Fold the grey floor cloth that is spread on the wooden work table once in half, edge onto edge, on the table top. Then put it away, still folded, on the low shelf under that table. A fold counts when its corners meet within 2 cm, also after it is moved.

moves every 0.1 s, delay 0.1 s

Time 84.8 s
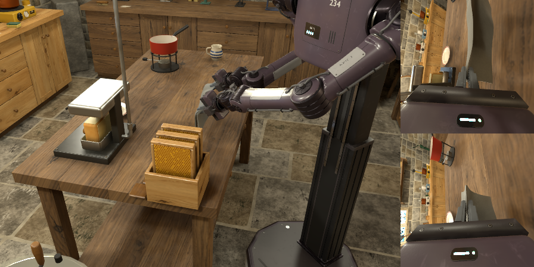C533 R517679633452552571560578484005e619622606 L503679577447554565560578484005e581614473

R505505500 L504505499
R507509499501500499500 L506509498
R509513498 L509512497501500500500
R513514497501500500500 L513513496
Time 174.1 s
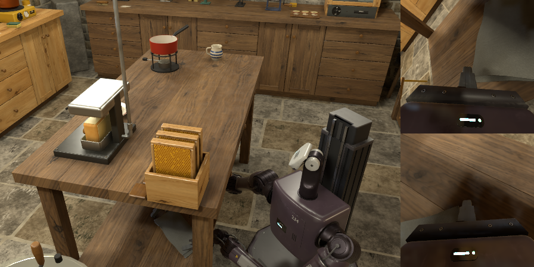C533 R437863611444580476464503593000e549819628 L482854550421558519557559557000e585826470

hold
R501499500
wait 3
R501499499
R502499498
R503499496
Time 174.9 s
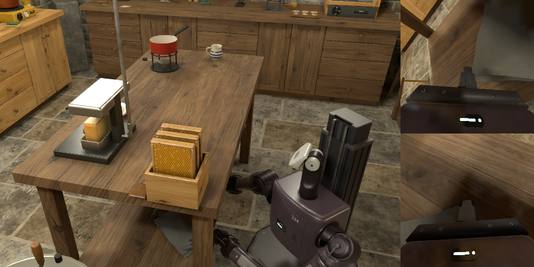C533 R437863611444580476464503593000e549820627 L482854550421558519557559557000e585826470

R504499495
R504499495e502505496
R504499495
R504498495
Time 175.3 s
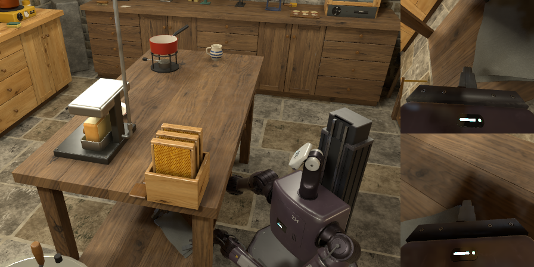C533 R439863609444580476464503593000e550821627 L482854550421558519557559557000e585826470

R504498495
R504499495
R504499495
R504499495
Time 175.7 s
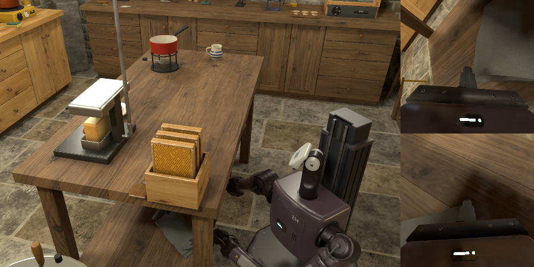C533 R440863606444580476464503593000e552822626 L482854550421558519557559557000e585826470

R504499496
R503499497
R502499498
hold
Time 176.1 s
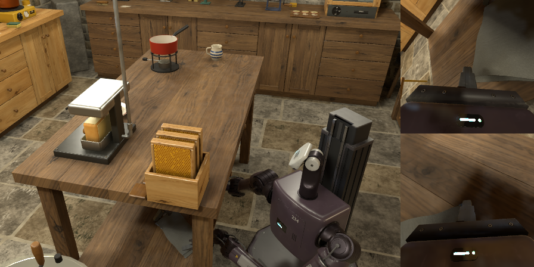C533 R442863605444580476464503593000e553823626 L482854550421558519557559557000e585826470

hold
L500500500
L499501500
R500499499 L498503500
R501500499500499500500 L497504499
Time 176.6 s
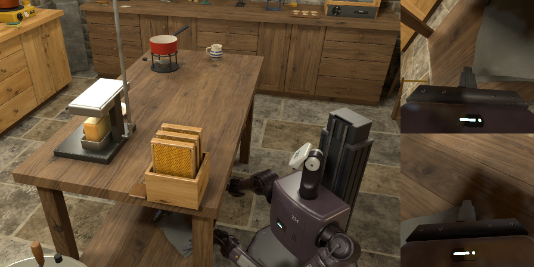C533 R442863605444580476464503593000e553823626 L482855550421558519557559557000e585826471

R501500499 L497505499
R501500499 L496505500
R501500499500500501500 L496505499
R501501499 L497505499
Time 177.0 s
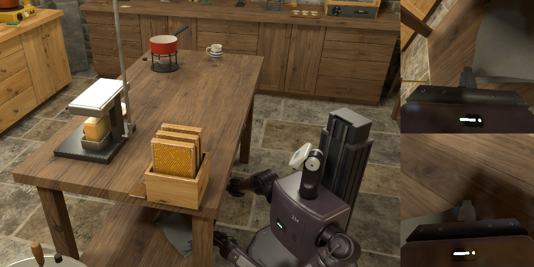C533 R442864604445580475463503593000e553823626 L480858549421558519557559557000e584826472

L498504500
L499502500
R501500500 L500500500
hold
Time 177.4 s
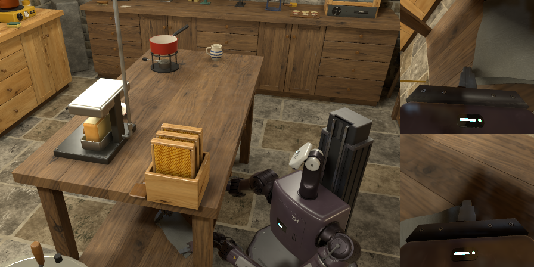C533 R442864604444579475463503593000e554824626 L479859549421558519557559557000e584825472

hold
L500500500
L500501500
L501503500
L501505500
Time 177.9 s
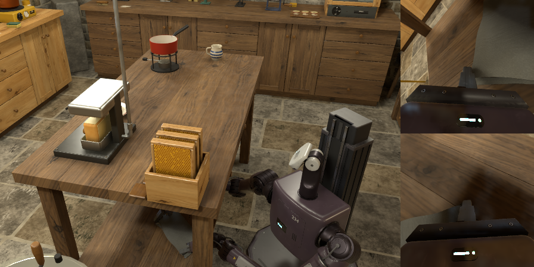C533 R442864604444579475463503593000e554824626 L479860549421558519557559557000e584826472

L500506500
L500505500
L501503500
L501503499
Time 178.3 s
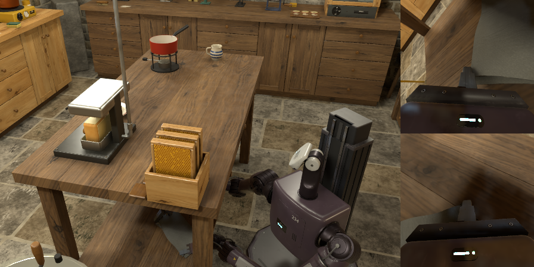C533 R442864604444579475463503593000e554824626 L479862549421558520557559557000e584826473

hold
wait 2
L501502498
L502502497
L503502496
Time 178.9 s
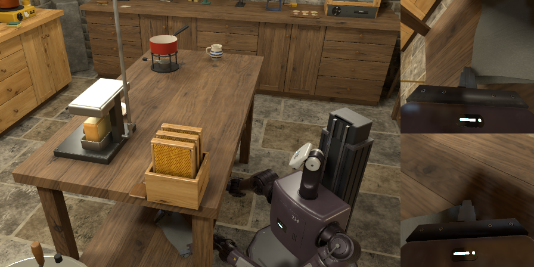C533 R442864604444579475463503593000e554824626 L479862549421557520557559557000e584826472

L504502495
L504502494
R501501500 L503502494
L503502494
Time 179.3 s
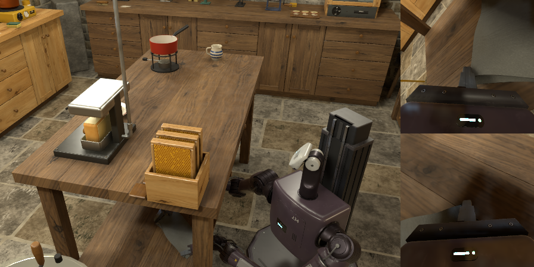C533 R442864604444579475463503593000e554824626 L480862548421557520557559557000e585826471

L504502494
L503502495
L502502496
L502502497e499498497
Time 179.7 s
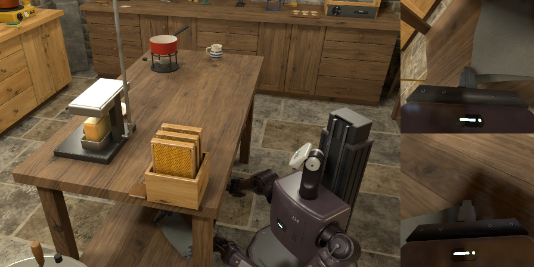C533 R442864604444579475463503593000e554824626 L481862546421557520557559557000e586827469

hold
L501502498
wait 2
L501502497
L502502497
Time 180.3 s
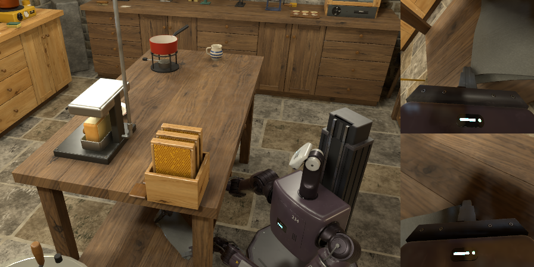C533 R442864604444579475463503593000e554824626 L482862546421557520557559557000e586826468

L503502496
L503502495
L503501494
L503501494
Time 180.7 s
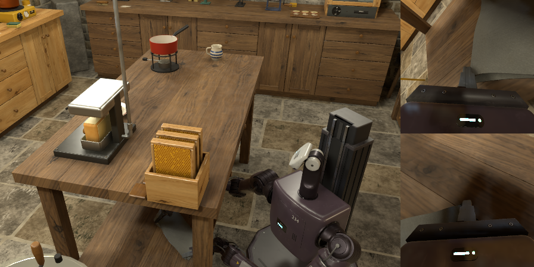C533 R442864604444579475463503593000e554824626 L482862545421557520557559557000e586827467

L503501496
L502501497
hold
hold
